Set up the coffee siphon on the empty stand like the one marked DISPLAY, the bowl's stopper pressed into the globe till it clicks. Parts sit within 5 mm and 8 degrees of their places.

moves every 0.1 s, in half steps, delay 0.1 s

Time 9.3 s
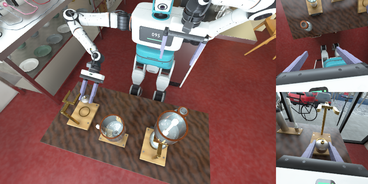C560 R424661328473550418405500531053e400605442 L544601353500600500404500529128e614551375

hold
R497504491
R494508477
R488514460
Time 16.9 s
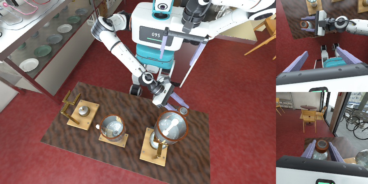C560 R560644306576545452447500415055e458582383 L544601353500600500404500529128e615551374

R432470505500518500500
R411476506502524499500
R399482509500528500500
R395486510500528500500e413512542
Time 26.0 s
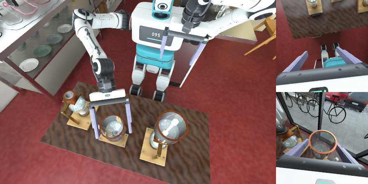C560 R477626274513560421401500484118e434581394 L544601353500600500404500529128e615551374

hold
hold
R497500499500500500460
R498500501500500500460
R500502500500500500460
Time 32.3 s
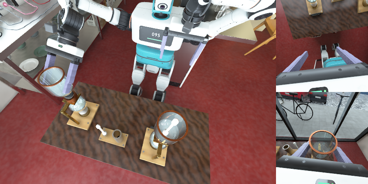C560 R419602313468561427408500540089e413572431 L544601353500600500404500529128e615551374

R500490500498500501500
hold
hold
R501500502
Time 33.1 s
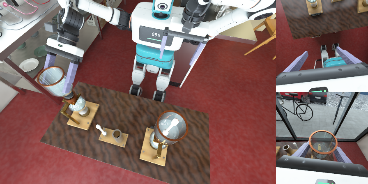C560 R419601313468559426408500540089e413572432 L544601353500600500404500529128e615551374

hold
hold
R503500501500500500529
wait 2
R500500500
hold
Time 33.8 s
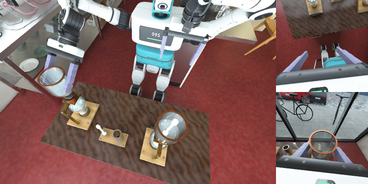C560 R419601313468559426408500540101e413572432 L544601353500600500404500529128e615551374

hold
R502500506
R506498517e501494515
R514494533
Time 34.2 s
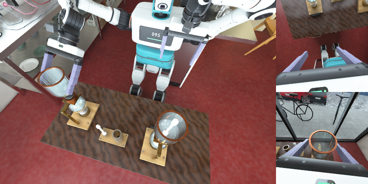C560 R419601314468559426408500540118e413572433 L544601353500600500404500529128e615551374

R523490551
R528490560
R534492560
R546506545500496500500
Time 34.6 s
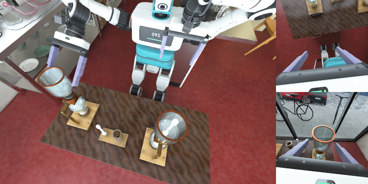C560 R425599325468559426408500540118e410572441 L544601353500600500404500529128e614551374

R558524520500492500500e502494506
R570540494500488500500e510488481
R580552474500486500500e514488461
R581560458500484500500e517492447
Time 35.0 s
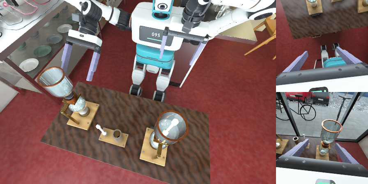C560 R438605328473558423406500533118e412570438 L544601353500600500404500529128e615551374

R575562448500482500500e520496438
R562562437500482500500e519504434
R548558427497482499500e520514431
R535554420497484499500
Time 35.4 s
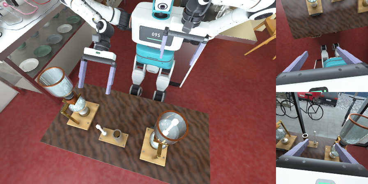C560 R454619315483558420402500521118e417571423 L544601353500600500404500529128e615551374

R518548415498484501500
R508536427498486501500
R501522451497492499500
R498510471497496499500
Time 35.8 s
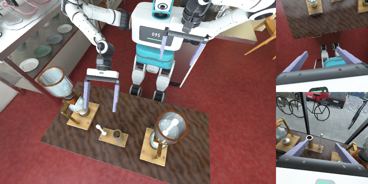C560 R458629299491557419401500510118e420576412 L544601353500600500404500529128e615551374

R499504485500496500500
hold
hold
hold
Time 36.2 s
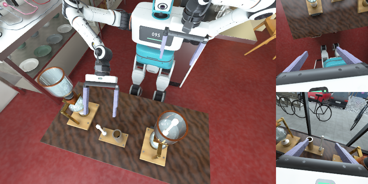C560 R458630296493557418400500508118e420577411 L544601353500600500404500529128e615551374

R498504488498500501460
R498510475498500501460
R496518459500502500460
R494522449
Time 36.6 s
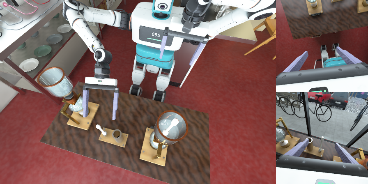C560 R457632291493557418400500509118e422578408 L544601353500600500404500529128e615551374

R497522450
R497516461500500500460
R498508475500500500466
R498504488e508498493
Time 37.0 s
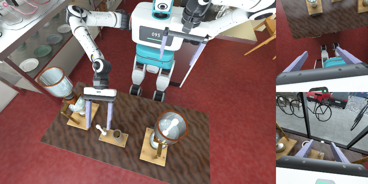C560 R457636282492557418400500509078e426582401 L544601353500600500404500529128e615551374

R501502496
R499500498
hold
hold
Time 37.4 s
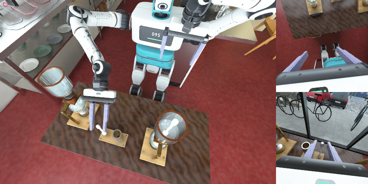C560 R457636281492557418400500509045e427581401 L544601353500600500404500529128e615551374

R500500500500500500460
R500500500500500500460
R500500500500500500476
hold
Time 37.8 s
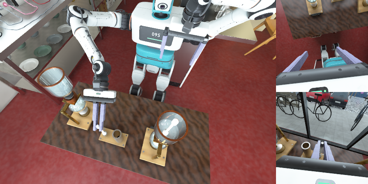C560 R457636281492557418400500509014e427581401 L544601353500600500404500529128e615551374

R500498500
R500492500
R500482500
R500462500500498500500
R500440500
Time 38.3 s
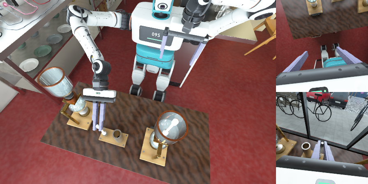C560 R457633281493557418400500509014e427579402 L544601353500600500404500529128e615551374

R499420503500502500500
R498404505
R497398510500504500500e515460518
R492394513500508500500e519458519
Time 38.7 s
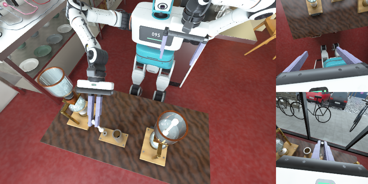C560 R456615282492557418400500510014e429572405 L544601353500600500404500529128e615551374

R490392519498508501500e517462517
R485392522498508501500e514466521
R478394527500508500500e514466521
R475396530500508500500
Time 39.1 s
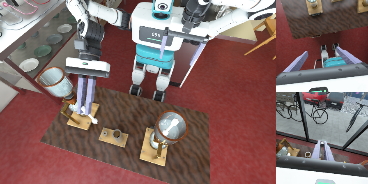C560 R453590287487557419401500516014e432564410 L544601353500600500404500529128e614551374

R472398534500510500500
R466400536500510500500
R460404538500508500500e516472520
R455408541498508501500e516472522
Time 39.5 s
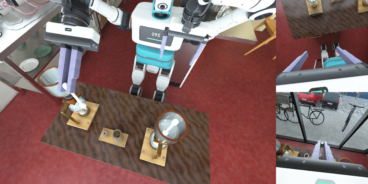C560 R446568295482557420403500522014e435558414 L544601353500600500404500529128e615551374

R450410544498508501500e514476521
R444416546500508500500
R437426548500510500500
R433442550501510502500
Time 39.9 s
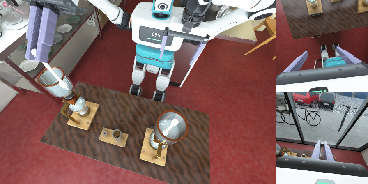C560 R435549305477557421404500528014e438554418 L544601353500600500404500529128e615551374

R434474547501508502500
R441508538498506501500
R459544523498504501500e451516541
R481570511e450522539
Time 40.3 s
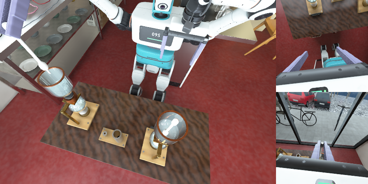C560 R421545314472556422406500533014e430555425 L544601353500600500404500529128e615551374

R495580504502502499500e455526529
R498582501e461528522
R499580498e466528518
R500572500e472526516
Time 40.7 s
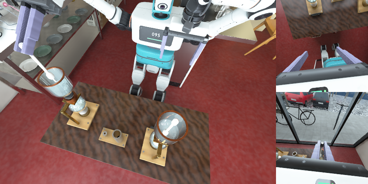C560 R420563315471556423406500534014e421562431 L544601353500600500404500529128e615551374

R502552499e481518511
R502530499
R500516500
R498508501
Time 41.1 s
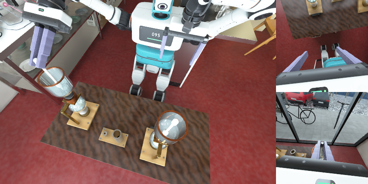C560 R420573315472557423406500534014e418564433 L544601353500600500404500529128e615551374

hold
hold
hold
R502500499
R502504499
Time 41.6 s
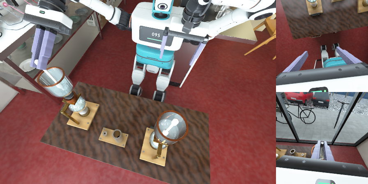C560 R420574315472557423406500534014e418565433 L544601353500600500404500529128e615551374

R500506500
R497508499
R499510498
R502510499
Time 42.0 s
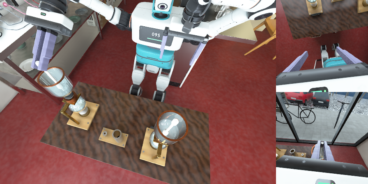C560 R420576314472557423406500534014e417565433 L544601353500600500404500529128e615551374

R500510500
R500512500
R500512500
R500510500
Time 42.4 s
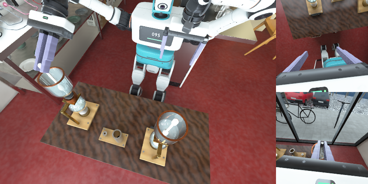C560 R420578314472557423406500534014e416566433 L544601353500600500404500529128e615551374

R500510500
R500510500
R500510500
R500510500
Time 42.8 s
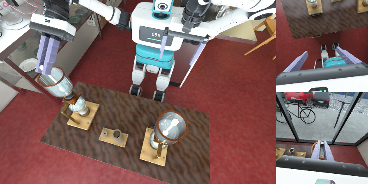C560 R420580314472557423406500534014e416567433 L544601353500600500404500529128e615551374

R500510500
R500510500
R500508500
R500506500
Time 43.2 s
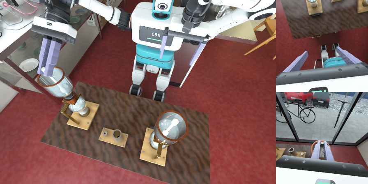C560 R420583314472557423406500534014e415568434 L544601353500600500404500529128e615551374

R500504500
hold
hold
R502500499500500500540
R500500500500500500540
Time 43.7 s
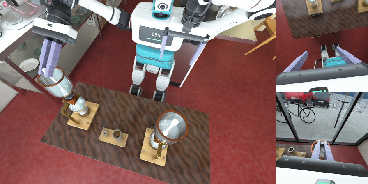C560 R420583314472557423406500534014e415568434 L544601353500600500404500529128e615551374

R500500500500500500540
R500500500500500500540
R500500500500500500529
hold
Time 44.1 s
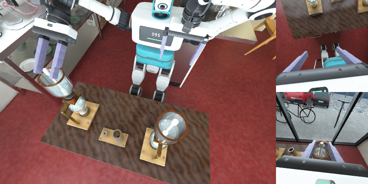C560 R420583314472557423406500534054e415568434 L544601353500600500404500529128e615551374

hold
hold
hold
hold
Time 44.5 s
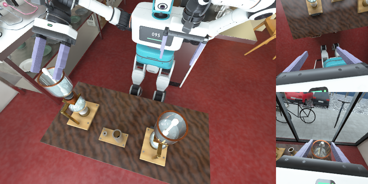C560 R420583314472557423406500534080e415568434 L544601353500600500404500529128e615551374

R501498502
R503494509
R507486519e501492515
R512476534e501490525
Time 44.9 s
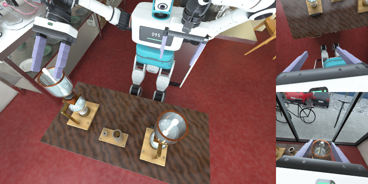C560 R420582316472557423406500534080e415567435 L544601353500600500404500529128e615551374

R517466547e500492530
R520458555e500492534
R523456560
R525454563e495500523
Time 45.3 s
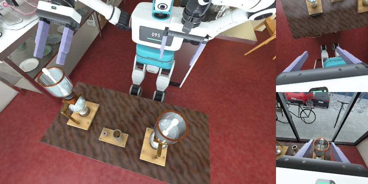C560 R425573328472556423406500534080e415566442 L544601353500600500404500529128e615551374

R523454564e492508513
R522456560e495506510
R520460555e499502509
R514470540e499500503
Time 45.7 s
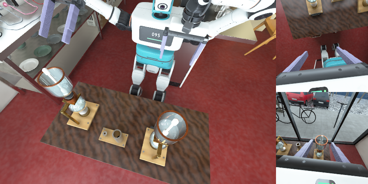C560 R430563342472557423406500534080e413567445 L544601353500600500404500529128e614551374

R508482523e499500498
R503494509
R503498503
hold
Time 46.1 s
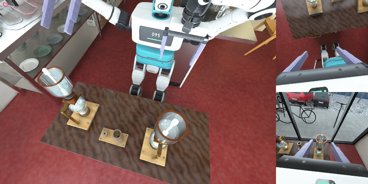C560 R431560345472557423406500534080e413567445 L544601353500600500404500529128e615551374

hold
hold
hold
hold
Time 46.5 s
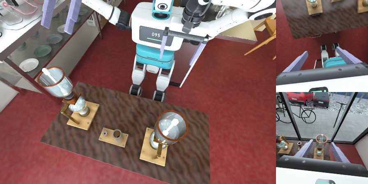C560 R431560345472557423406500534080e413567445 L544601353500600500404500529128e615551374

hold
hold
hold
hold
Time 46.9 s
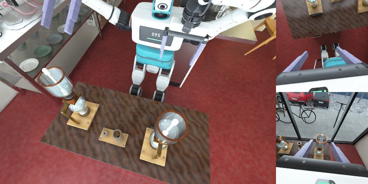C560 R431560345472557423406500534080e413567445 L544601353500600500404500529128e615551374

done
